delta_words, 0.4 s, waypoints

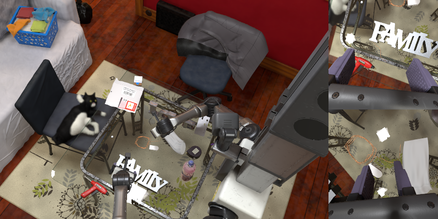R 48 1609 793, -22 94 26, 78 1 62, 38. L -117 1451 498, -3 82 57, 92 24 -31, 94. Base. Camera 2482, 5 86 51, 100 -6 0

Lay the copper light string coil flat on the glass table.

R right 12 down 22 away 4 tipnear 12 cw 29 tipright 6 close 14 L right 0 tipaway 0 B500500500
